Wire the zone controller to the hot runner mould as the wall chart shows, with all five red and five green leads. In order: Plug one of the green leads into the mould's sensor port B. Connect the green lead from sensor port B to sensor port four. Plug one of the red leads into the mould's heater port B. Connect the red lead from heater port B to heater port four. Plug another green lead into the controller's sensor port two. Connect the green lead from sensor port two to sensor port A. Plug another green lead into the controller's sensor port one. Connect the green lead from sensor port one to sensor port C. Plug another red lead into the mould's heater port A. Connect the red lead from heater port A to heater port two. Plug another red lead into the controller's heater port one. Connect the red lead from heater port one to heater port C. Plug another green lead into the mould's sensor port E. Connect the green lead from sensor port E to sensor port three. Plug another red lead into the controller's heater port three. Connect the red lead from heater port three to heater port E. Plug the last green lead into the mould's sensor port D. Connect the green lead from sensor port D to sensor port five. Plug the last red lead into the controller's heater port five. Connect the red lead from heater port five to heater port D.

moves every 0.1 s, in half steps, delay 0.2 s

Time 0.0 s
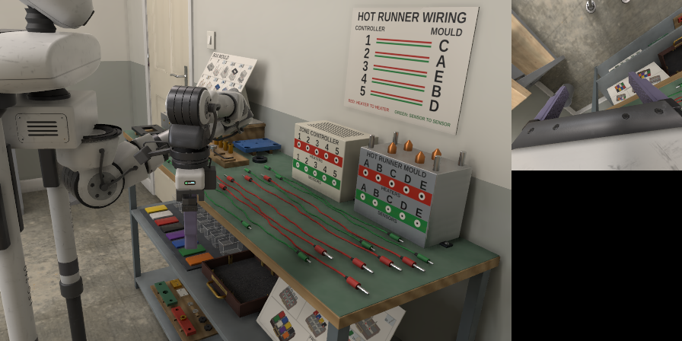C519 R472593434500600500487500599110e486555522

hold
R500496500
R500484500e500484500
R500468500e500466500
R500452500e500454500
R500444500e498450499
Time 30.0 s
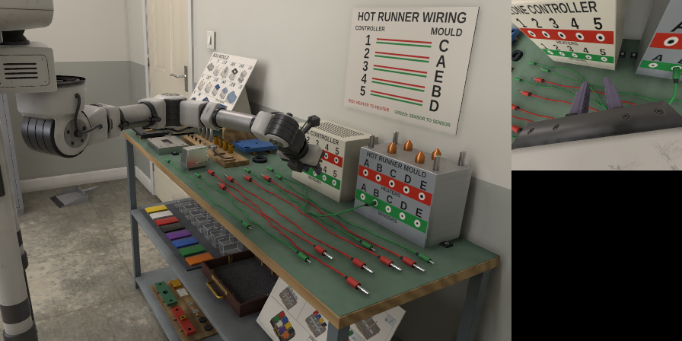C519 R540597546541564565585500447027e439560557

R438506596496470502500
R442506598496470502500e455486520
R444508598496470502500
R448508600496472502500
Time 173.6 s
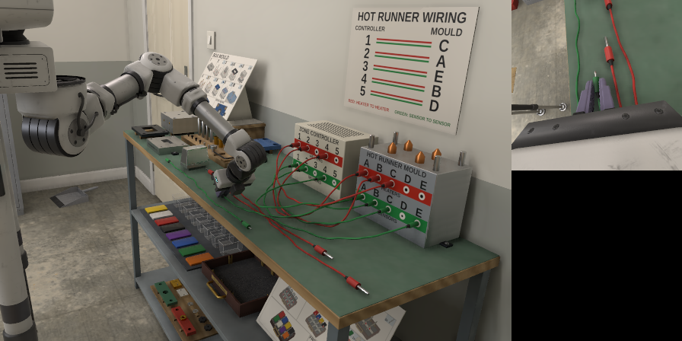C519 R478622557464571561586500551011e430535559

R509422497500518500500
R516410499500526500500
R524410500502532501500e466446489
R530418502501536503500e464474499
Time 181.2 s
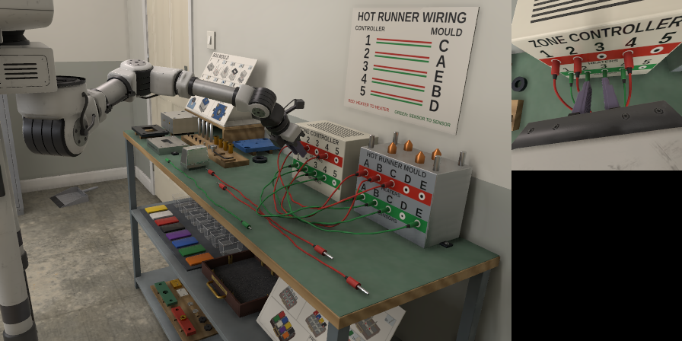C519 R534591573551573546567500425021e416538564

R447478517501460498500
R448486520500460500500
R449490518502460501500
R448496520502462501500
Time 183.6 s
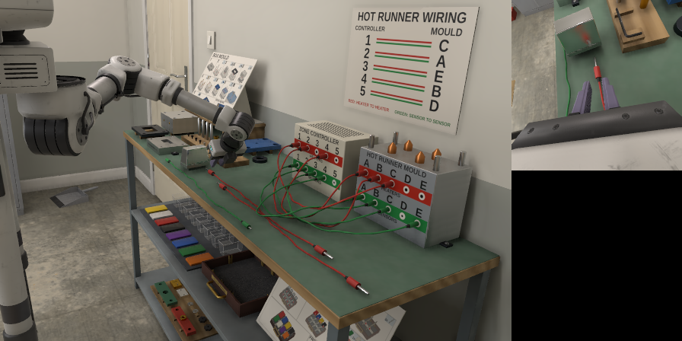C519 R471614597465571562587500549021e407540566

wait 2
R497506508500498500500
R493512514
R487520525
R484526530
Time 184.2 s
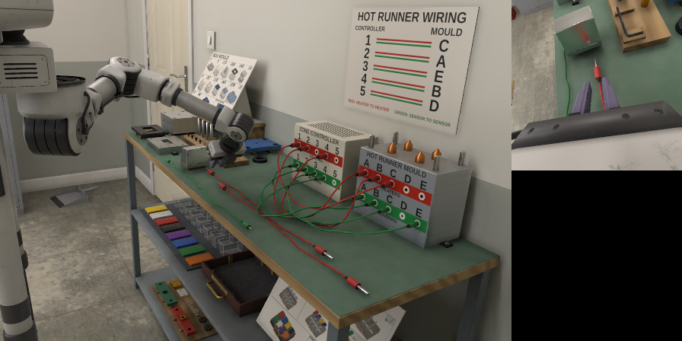C519 R470615598465571561587500550021e406541566

R484530530
R487530523
R491524516
R496518509
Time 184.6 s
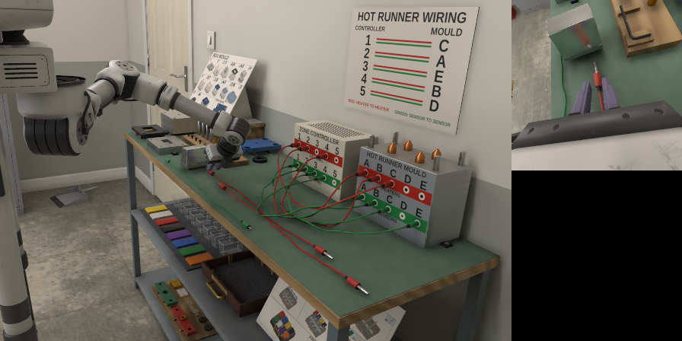C519 R467620604465571561587500550021e404544567

R499512504
R500508500
hold
R500500500
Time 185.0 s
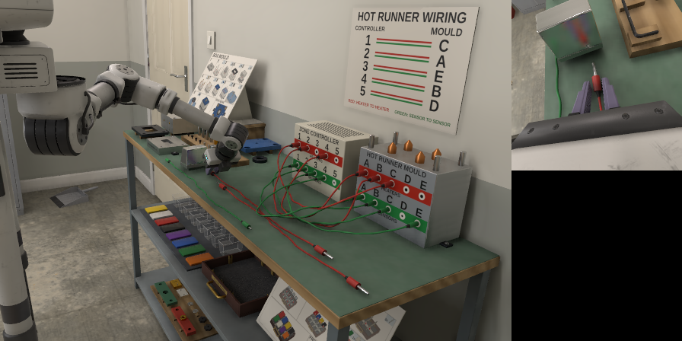C519 R466624606465571561587500550021e404545567

R500498500500498500479
hold
R500500500500500500500
hold
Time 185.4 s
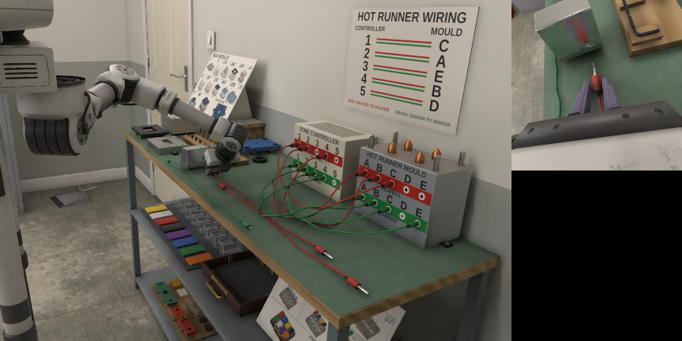C519 R466624606464571561586500551021e404545567

hold
hold
hold
hold
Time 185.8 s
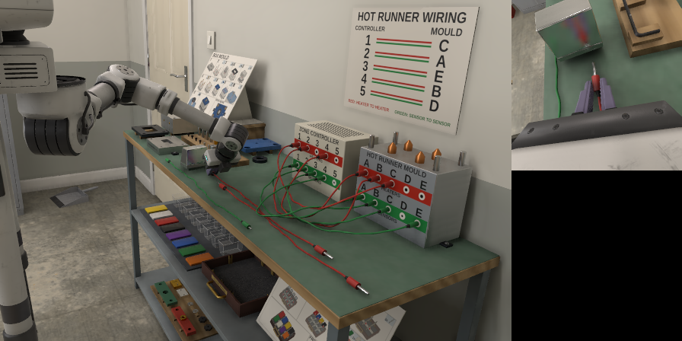C519 R466624606464571561586500550013e404545567

R500490500
R501478498500502500500
R502460494500504500500
R502446487500508500500
R505428479500516500500
R506416470500524500500
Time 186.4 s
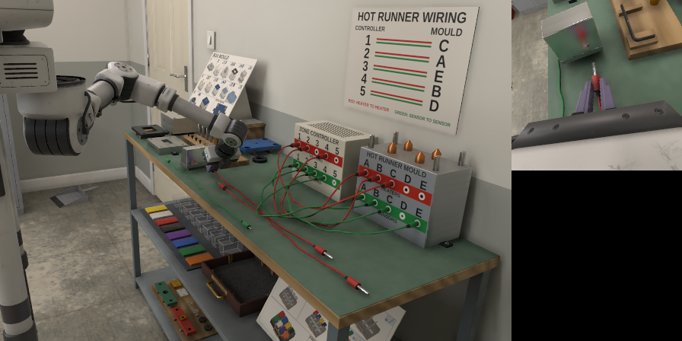C519 R467618605466571562587500549013e402540566

R508414460499530502500
R511420452499534502500
R515434447499538502500e451474490
R516446445498538499500e449498496
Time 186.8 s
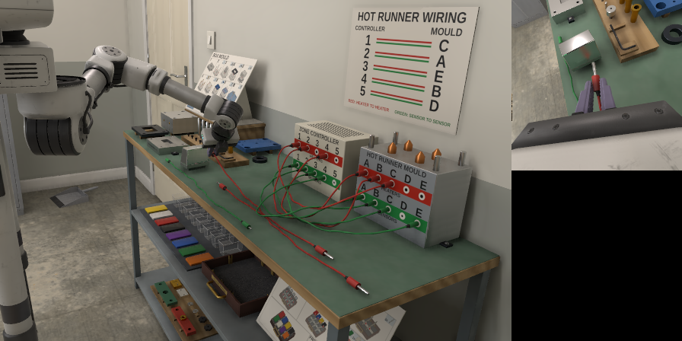C519 R468601598478570567595500532013e395528563

R519460448498538499500e454518503
R523468450500538500500e464516502
R529476452500540500500e474506499
R535482453500540500500
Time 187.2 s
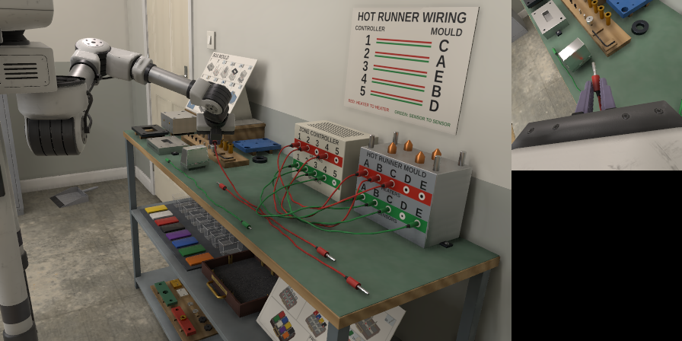C519 R471590586497571571600500504013e386529563

R541488458500540500500
R549492461500538500500
R556494465500538500500
R563498468500540500500
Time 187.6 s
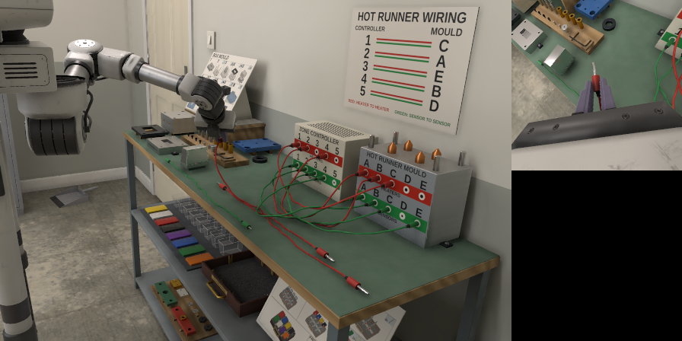C519 R479587577517570569597500476013e384528562

R573502472500540500500
R581504478498540499500
R589506484498540499500
R593508489500538500500
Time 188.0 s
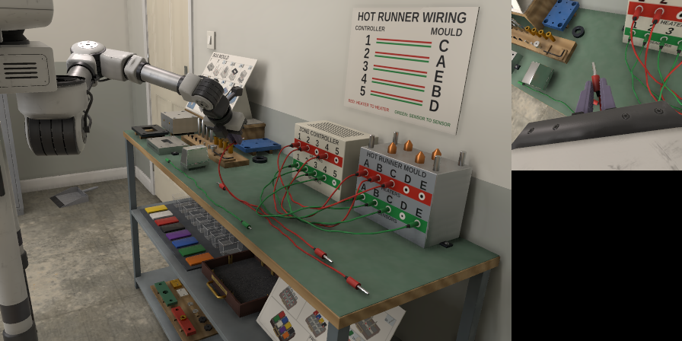C519 R492586571535570562587501450013e388531563

R599510493500538500500
R603512496500538500500
R605514500500536500500
R604518504500532500500e562522502
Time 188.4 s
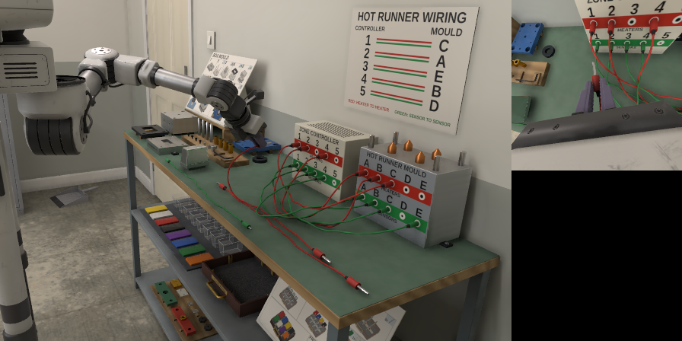C519 R512588568550571549570500428013e398535565

R591520509498526499500
R574520512498518499500
R551518514500510500500
R532514510
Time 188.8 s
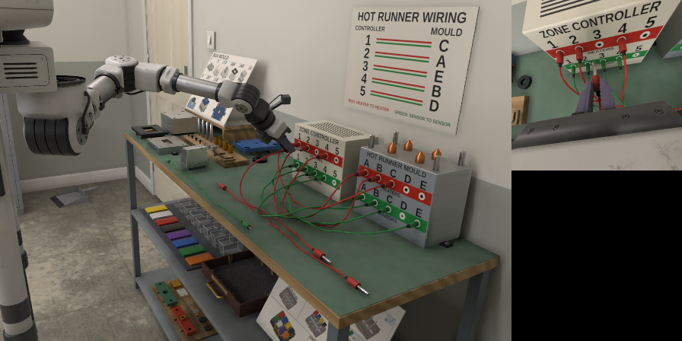C519 R532592569560571537553500415013e410540565

R514508507501502498500
hold
hold
hold
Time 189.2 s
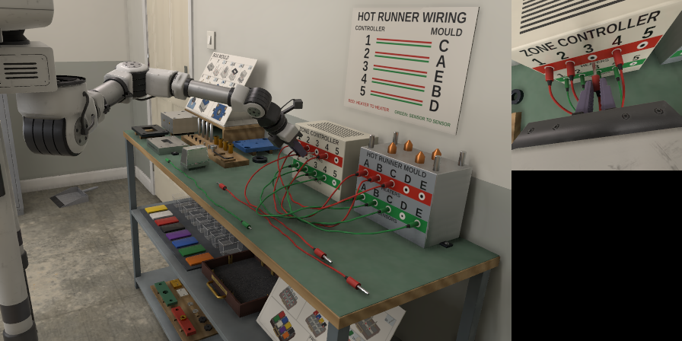C519 R538594571561571535550500413013e413542565

hold
hold
hold
hold
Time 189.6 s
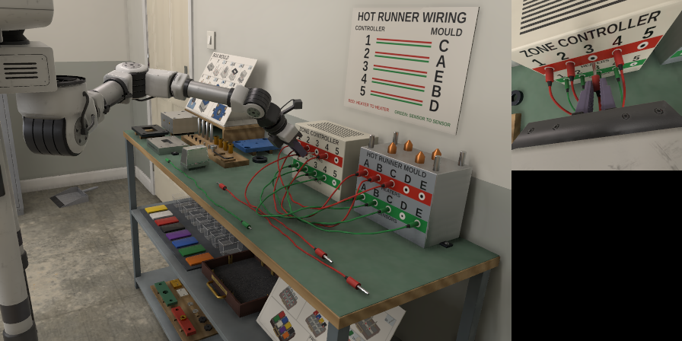C519 R538594571561570535550500413013e413542565

hold
hold
hold
R504500501
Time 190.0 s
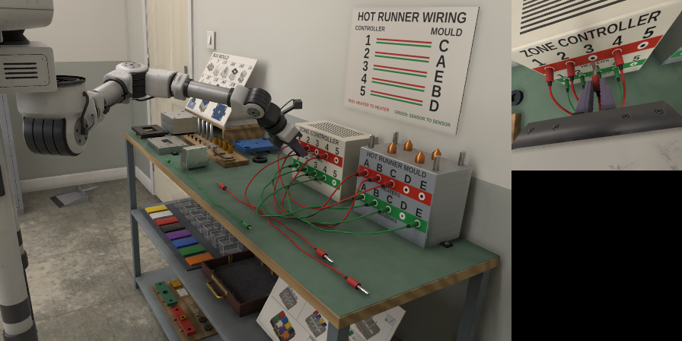C519 R538594571561570535550500413013e413542565

R509498504499498502500
R511498505
R513498506
R515500510
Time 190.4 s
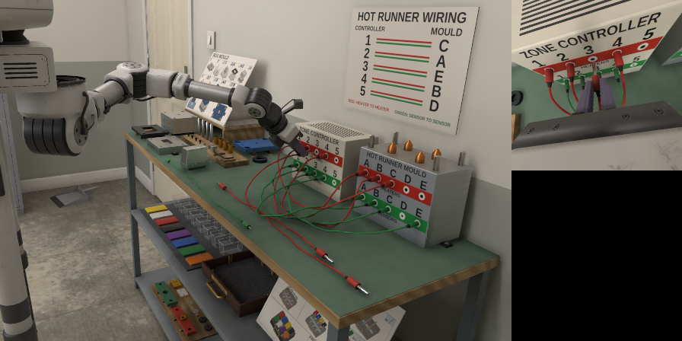C519 R540594571561571536550500414013e415542565

R519500511
R521502512
R521500512
R524502514
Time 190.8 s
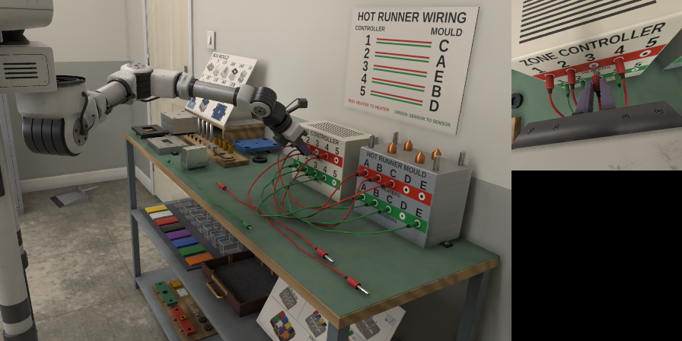C519 R543594573561571536550500414013e418543564

R524502514
R526500515
R524500514
R515500510
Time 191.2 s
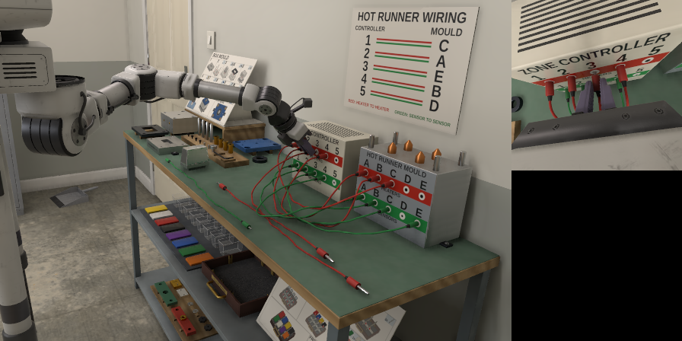C519 R546594575560572535550500414013e422544563

hold
R505500503
R497500498
hold
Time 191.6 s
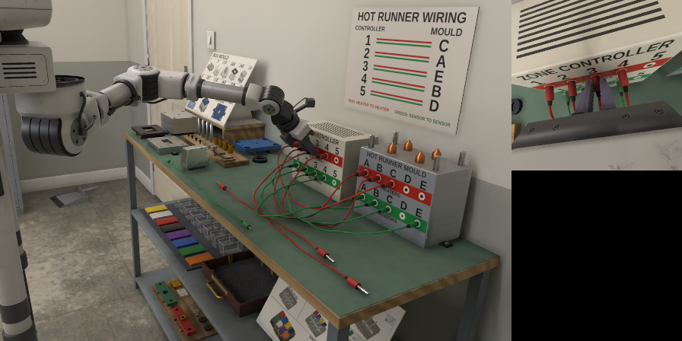C519 R547594576560572535550500414013e422544563

R497498498
R497498498
hold
hold
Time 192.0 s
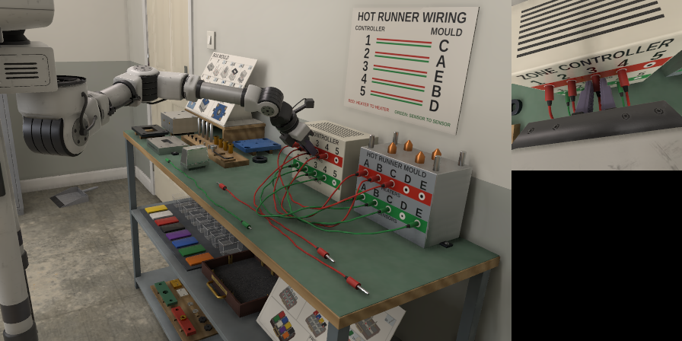C519 R547594576561571536550500414013e421544564

R497498498500500500510
R497498498500500500508
hold
hold
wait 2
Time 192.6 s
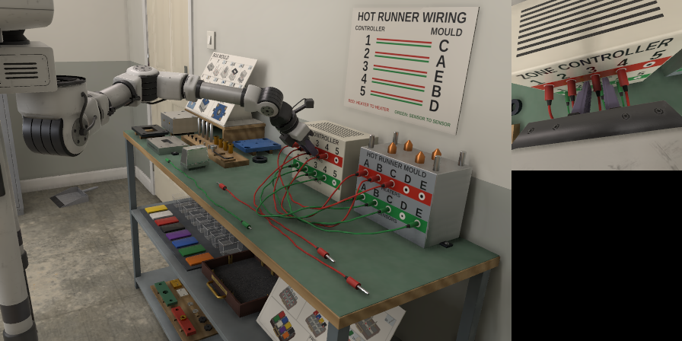C519 R546594575561571536550500414023e421544564

hold
hold
R495490497500502500500
R488476492500504500500
R480462479500510500500
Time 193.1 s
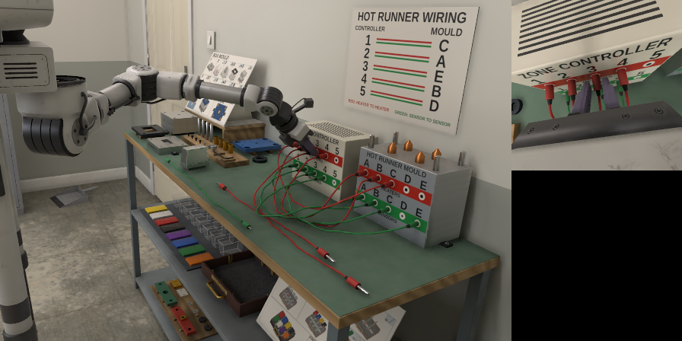C519 R546594575561571536550500414021e420544564

R472456463500518500500e462468503
R470460448500528500500
R474470439500534500500
R482480434499538502500
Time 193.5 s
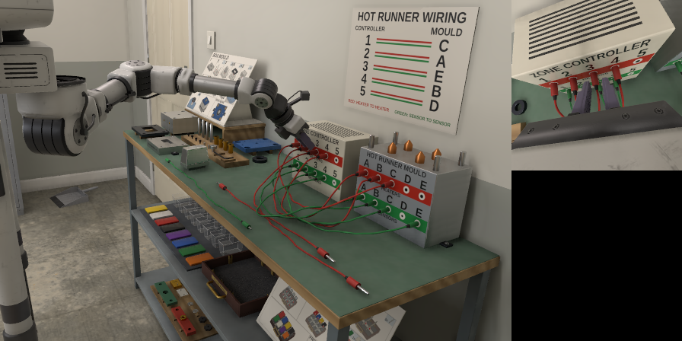C519 R542586570564571530542500409021e413538564

R490488434499540502500
R497492434497540501500
R501496432498540499500
R502498431500540500500
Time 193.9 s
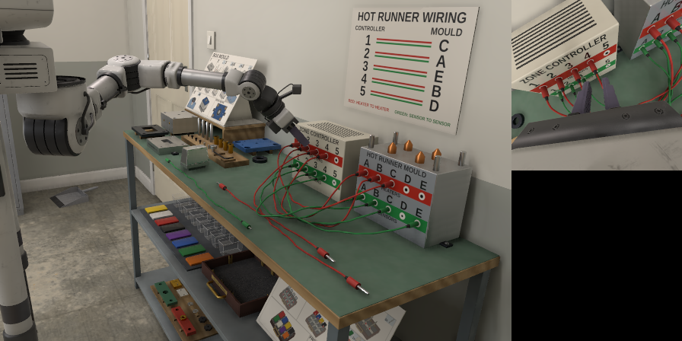C519 R538582556569571512516501401021e408539565

R502500431500540500500
R500502430499540502500
R500502430499540502500
R500504427500540500500
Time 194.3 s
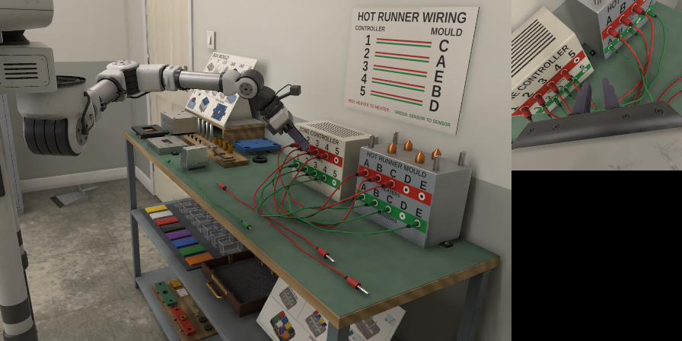C519 R538581542570571492488501401021e409543566

R500506427498540499500
R496508424497540501500
R496508424499540502500
R494510421500538500500
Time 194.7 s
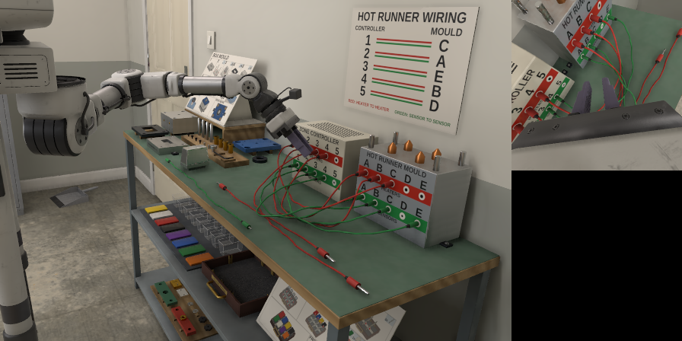C519 R538582527565571472460500408021e413550566

R495514419500538500500
R494520418500540500500
R494528418499540502500
R495538416499538502500
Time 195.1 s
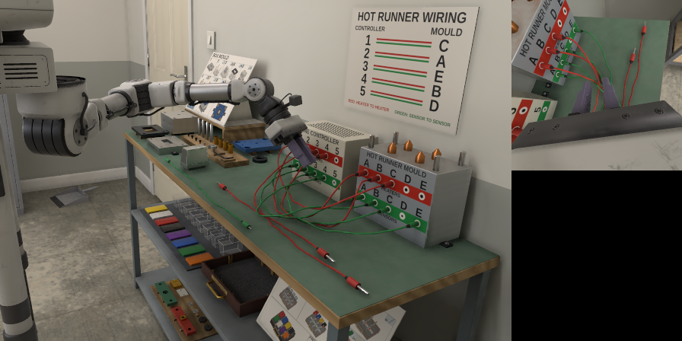C519 R536584511555571456437501423021e420556565

R498550416500536500500
R500566420500532500500
R504578427500528500500
R507578444500520500500
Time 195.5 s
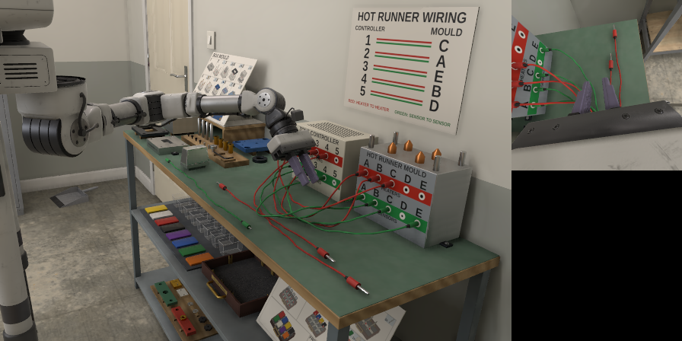C519 R535593494541571443418500442021e430564561

R508570460500514500500
R507554476
R506538485500504500500
R502520494
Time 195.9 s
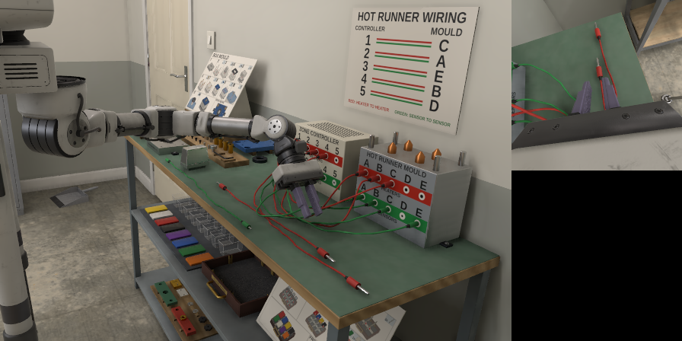C519 R537608483532571437411500454021e436572558

hold
hold
hold
hold
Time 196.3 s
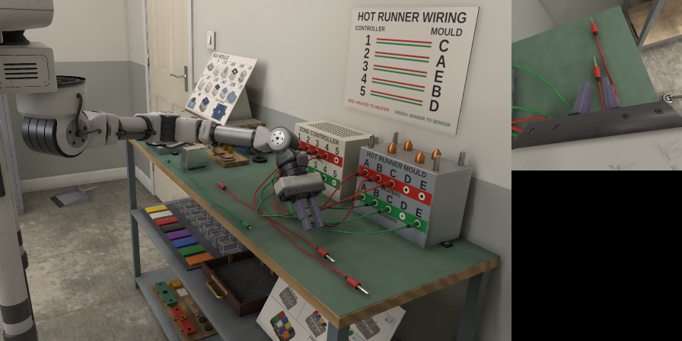C519 R537612482532571437411500455021e437574557

R505506493
R509512484
R512524472
R516530467
R516532470
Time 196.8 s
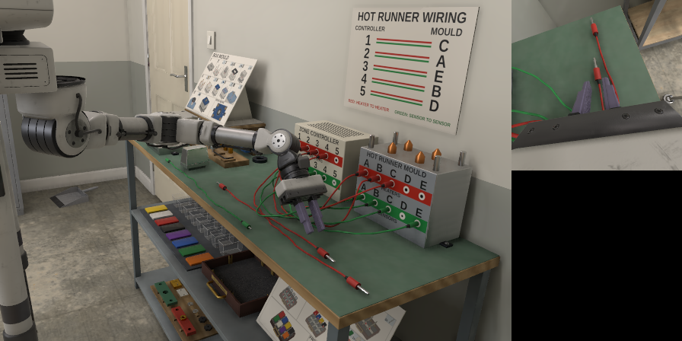C519 R539615478532571437411500455021e439575556

R513530475
R507526483
R504518491
R502512497
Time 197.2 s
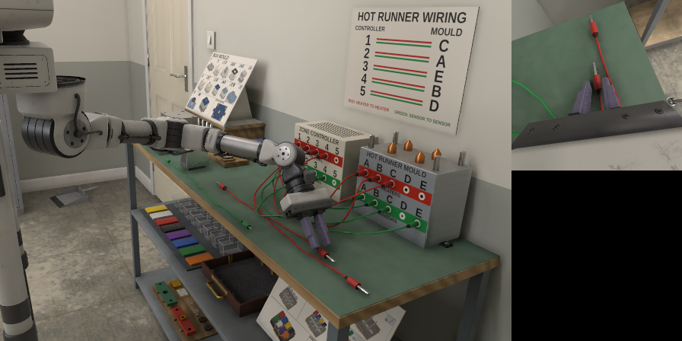C519 R541621473532571437411500455021e443577553

R501508498
hold
hold
R500500500500498500479
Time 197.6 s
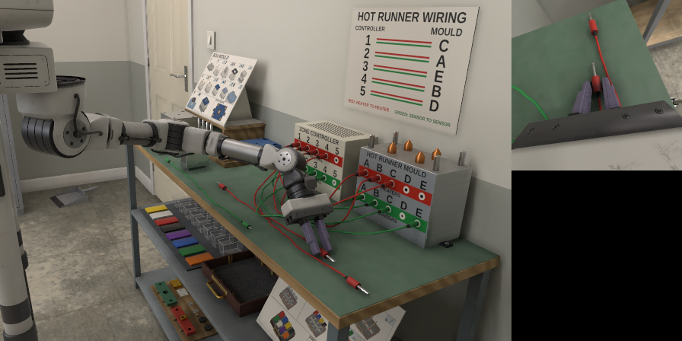C519 R542623472532571437411500455021e443578552

hold
R500500500500500500500
hold
hold
hold
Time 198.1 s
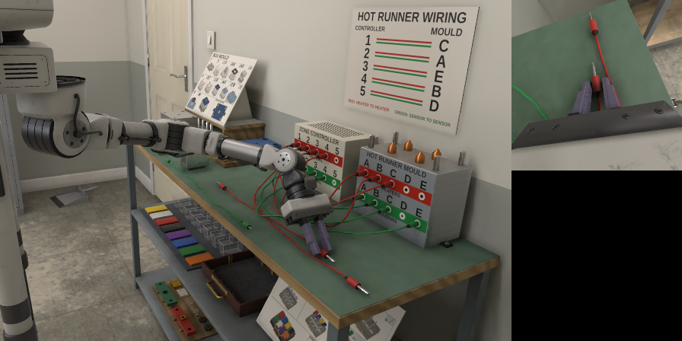C519 R542623472532571437411500454019e443578552

hold
hold
R500490500
R500476500500498500500
R502456501500492500500
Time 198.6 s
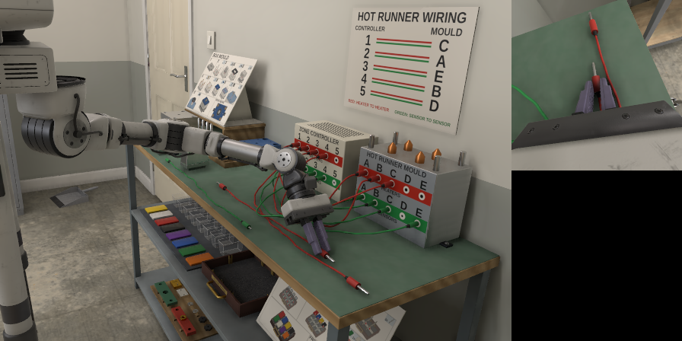C519 R542622472532571437411500454013e443578552

R506440499500486500500
R511426498500478500500
R516422499500470500500
R520428502500462500500
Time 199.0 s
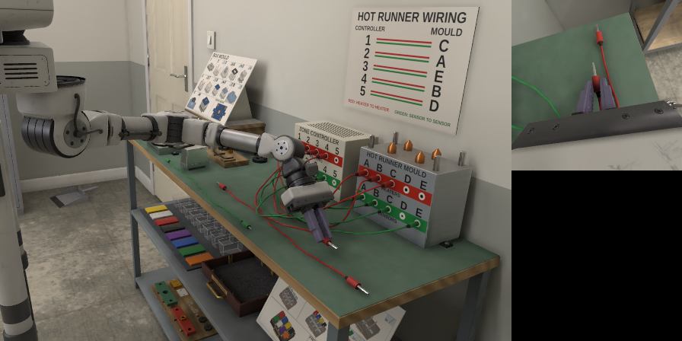C519 R543611472538571441416500446013e443570554

R527440504501460498500
R533452506501460498500
R534464507500458500500
R538472509498458499500
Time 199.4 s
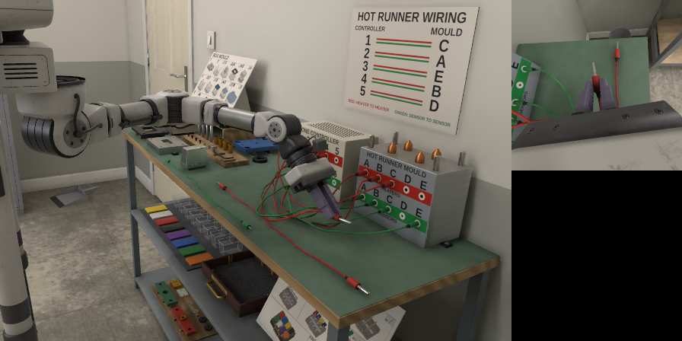C519 R548598473552571454433500425013e444555554

R540478508499458497500
R542482510501458498500
R539486510500458500500
R541490511500458500500
